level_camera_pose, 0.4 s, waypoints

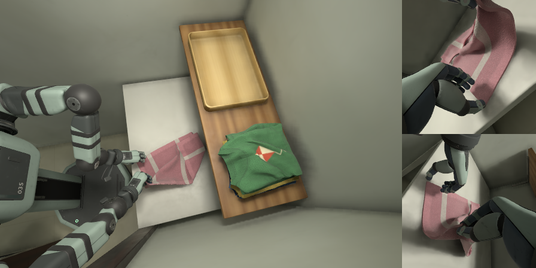R -149 843 69, 28 96 1, 20 -6 98, 0, tips 12 30 105, 15 42 105, 2 39 106, -11 38 103. L -208 924 164, 6 100 2, -97 6 -23, 33, tips 13 -16 105, 18 -62 105, 3 -62 105, -11 -63 102. Base. Camera 965, 9 94 32, 99 -10 0
R463711267528596501520494598000t500500500i500500500m500500500r500500500 L448731291506600502403506477033t500500500i500500500m500500500r500500500 B500500500

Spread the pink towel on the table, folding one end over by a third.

Rt503523490i501487494m502493496 L449733291506600502404506471033
